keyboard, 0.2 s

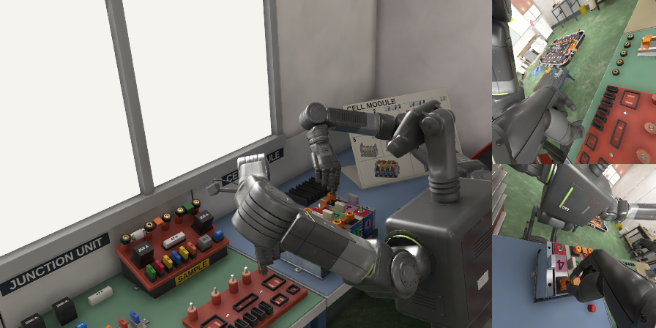R 196 730 1382, 0 100 -1, 22 -1 -97, 0, tips 15 36 124, 16 58 126, 6 43 75, -10 40 66, -21 39 60. L -20 720 1011, 0 100 0, -17 0 99, 20, tips 15 -22 124, 15 -71 126, 7 -43 74, -10 -40 66, -22 -39 59. Base. Camera 1724, -3 41 91, 100 8 0

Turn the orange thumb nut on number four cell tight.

R> a1 q8 x1 L> a1 s1
